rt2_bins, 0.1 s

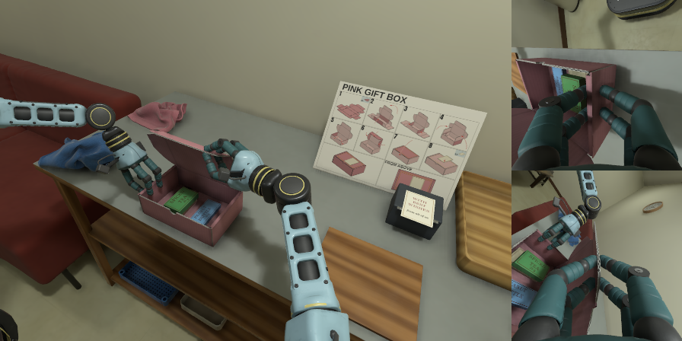R 558 -79 232, 26 96 -8, 45 -5 89, 0, tips 19 -5 130, 19 8 131, -19 6 130, -19 -7 131. L 527 117 61, 0 -55 -83, 0 83 -55, 7, tips 19 11 129, 19 -12 130, -19 -12 130, -19 11 130. Base. Camera 126 -387 614, 70 33 -63, 46 -89 5

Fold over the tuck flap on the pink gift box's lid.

0 125 128 125 123 109 130 255 128 128 128 128 128 128 128 128 128 128 128 128 128 128 128 128 128 128 255 128 128 128 128 128 128 128 128 128 128 128 128 128 128 128
